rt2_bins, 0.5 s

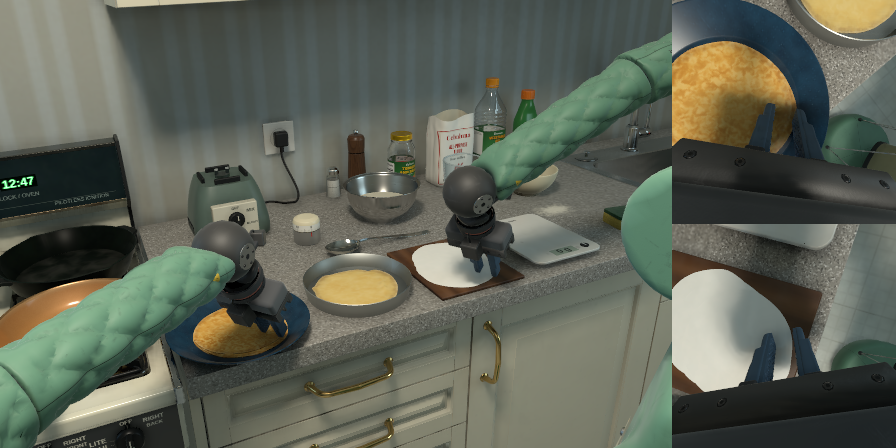R 548 -318 32, 8 -46 -89, -98 -18 0, 23. L 683 97 31, 18 -45 -88, -94 -35 -1, 23. Base. Camera -18 564 561, 69 -61 -39, -67 -74 -4

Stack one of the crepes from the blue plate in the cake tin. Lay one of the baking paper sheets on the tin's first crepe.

0 128 126 123 128 128 128 202 128 126 123 128 128 128 202 128 128 128
